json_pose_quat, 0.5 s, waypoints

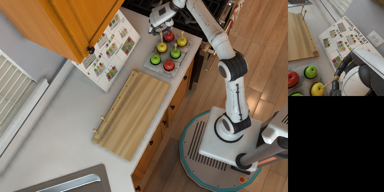R 580 -316 178, 0 1 -100, 87 49 1, 0, tips 24 51 154, 26 79 156, 10 64 89, -15 61 79, -31 59 72. Base. Camera 274 475 1460, 19 -30 -93, -93 -35 -8
{"arm": {"position": [0.580, -0.316, 0.178], "rotation": [0.001, -0.504, -0.863, -0.004], "gripper": 0.000, "thumb": [0.024, 0.051, 0.154], "index": [0.026, 0.079, 0.156], "middle": [0.010, 0.064, 0.089], "ring": [-0.015, 0.061, 0.079], "little": [-0.031, 0.059, 0.072]}, "base": [0.000, 0.000, 0.000]}

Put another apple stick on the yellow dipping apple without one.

{"arm": {"position": [0.582, -0.314, 0.160], "thumb": [0.026, 0.062, 0.150], "index": [0.028, 0.068, 0.151], "little": [-0.030, 0.059, 0.072]}}
